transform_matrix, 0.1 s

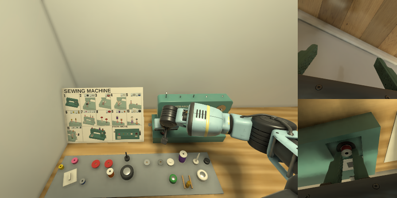R 577 -221 836, 40 -10 -91, 23 97 0, 19. L 46 355 372, 3 12 -99, -100 1 -3, 110. Base. Head -15 38. Camera 158 -23 1398, 76 -21 -61, -26 -96 0
right matrix: -0.887 0.234 0.398 0.577 0.212 0.972 -0.099 -0.221 -0.410 -0.004 -0.912 0.836; gripper: 0.019
left matrix: -0.004 -1.000 0.029 0.046 -0.993 0.007 0.116 0.355 -0.116 -0.028 -0.993 0.372; gripper: 0.110
base: 0.000 0.000 0.000
head: -0.267 0.656

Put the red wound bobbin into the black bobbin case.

right matrix: -0.887 0.234 0.398 0.577 0.212 0.972 -0.099 -0.221 -0.410 -0.004 -0.912 0.834; gripper: 0.014
